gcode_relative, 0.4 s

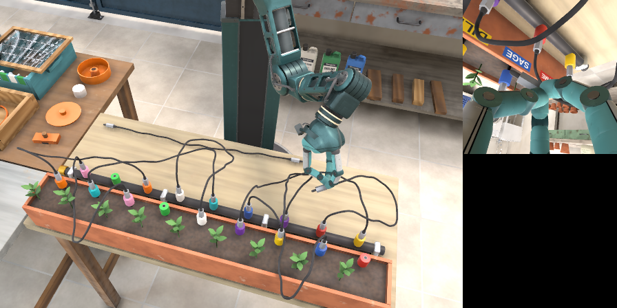R 556 153 191, 51 14 -85, -5 99 13, 0, tips 0 1 144, 8 5 150, -8 5 150. Base. Camera 1106 -78 982, -63 0 -78, 0 100 0

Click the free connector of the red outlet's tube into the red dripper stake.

G91 G1 X99.1 Y49.0 Z12.3 A22.3 B3.3 C-13.0 S5.0
M100 (thumb) 0.0 -33.2 29.7
M100 (index) 46.3 26.0 56.1
M100 (middle) -44.8 25.7 54.8
